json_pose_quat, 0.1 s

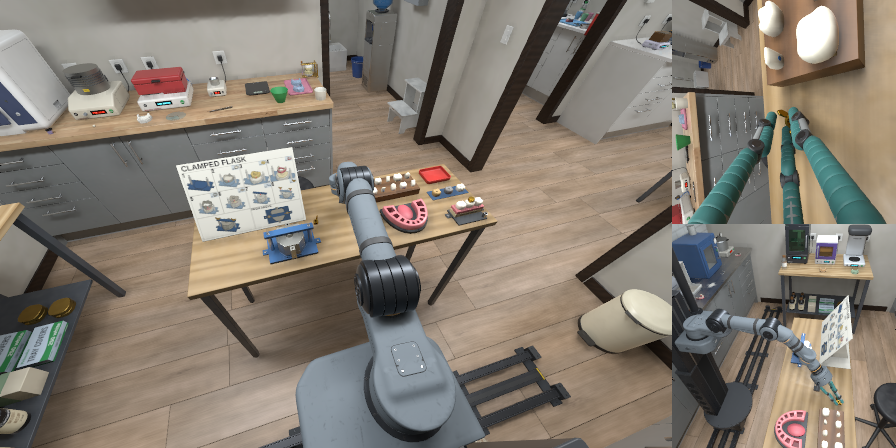R 871 -174 25, 63 -36 -69, -73 -59 -36, 23. Base. Camera 15 147 819, 63 -19 -75, -28 -96 0
{"arm": {"position": [0.871, -0.174, 0.025], "rotation": [0.001, -0.800, 0.455, -0.391], "gripper": 0.023}, "base": [0.000, 0.000, 0.000]}

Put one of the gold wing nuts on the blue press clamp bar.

{"arm": {"position": [0.870, -0.171, 0.030], "gripper": 0.000}}
